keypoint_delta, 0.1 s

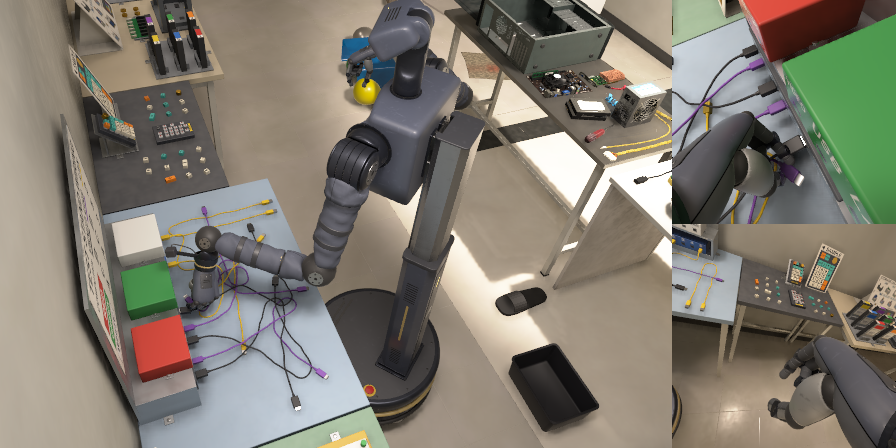R 135 1130 1701, -2 98 -20, -100 0 7, 16, tips 15 25 125, 15 69 126, 7 43 74, -10 40 66, -22 39 60. L -348 1383 932, -43 89 12, -32 -28 91, 0, tips -1 -37 122, 19 -50 124, 7 -45 62, -10 -43 56, -22 -42 51. Base. Camera 1423, 4 74 67, 100 -5 0

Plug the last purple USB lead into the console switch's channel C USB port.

R493498495497501502506501502t500501500i500500500m500500500r500500500l500500499 L479499482498497511496498511t517478494i500515492r500501500l501500501 B500500499
